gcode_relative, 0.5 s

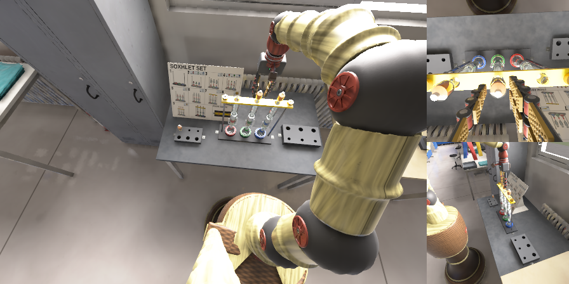R 595 156 1150, 0 0 -100, -19 98 0, 40. Base. Camera 36 211 1736, 40 12 -91, 29 -96 0

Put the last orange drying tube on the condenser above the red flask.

G91 G1 X-14.7 Y59.3 Z39.5 A0.0 B0.0 C0.0 S45.3
